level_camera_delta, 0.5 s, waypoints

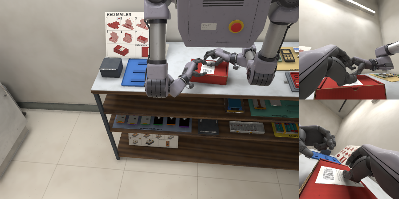R 261 900 1169, -73 66 19, -53 -71 46, 18, tips 18 32 124, 22 65 126, 5 65 125, -11 40 66, -27 38 60. L 228 869 1078, 85 36 40, 0 75 -66, 37, tips 16 -19 125, 23 -71 126, 5 -71 125, -11 -40 66, -27 -38 59. Base. Camera 987, -6 71 70, 100 9 0

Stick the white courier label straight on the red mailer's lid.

R500508500500500499533t484467500i500500500m500499500r500500500l500501500 L438471482513514510516t499506500i501490500m500490500r500500500l500500500 B500500500
